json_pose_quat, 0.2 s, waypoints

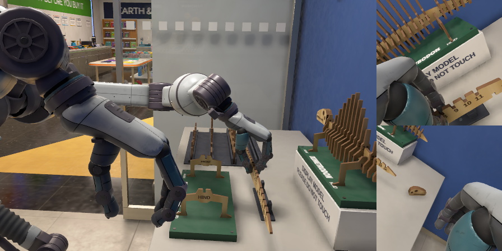R 652 -519 249, 0 -1 -100, 100 0 0, 50, tips 22 23 153, 30 93 155, 6 94 154. L 890 -63 122, 7 -1 -100, -100 -2 -7, 0, tips 22 -46 152, 30 -67 154, 5 -67 154. Base. Camera 754 -917 489, -6 96 -28, 100 7 1
{"right": {"position": [0.652, -0.519, 0.249], "rotation": [0.003, 0.706, 0.708, -0.003], "gripper": 0.050, "thumb": [0.022, 0.023, 0.153], "index": [0.030, 0.093, 0.155], "middle": [0.006, 0.094, 0.154]}, "left": {"position": [0.890, -0.063, 0.122], "rotation": [0.021, -0.713, 0.700, -0.025], "gripper": 0.000, "thumb": [0.022, -0.046, 0.152], "index": [0.030, -0.067, 0.154], "middle": [0.005, -0.067, 0.154]}, "base": [0.000, 0.000, 0.000]}

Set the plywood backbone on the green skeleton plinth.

{"right": {"index": [0.030, 0.094, 0.155]}, "left": {"position": [0.841, -0.062, 0.140], "rotation": [0.023, -0.713, 0.701, -0.021], "thumb": [0.023, -0.066, 0.145], "index": [0.029, -0.055, 0.149], "middle": [0.006, -0.059, 0.150]}}
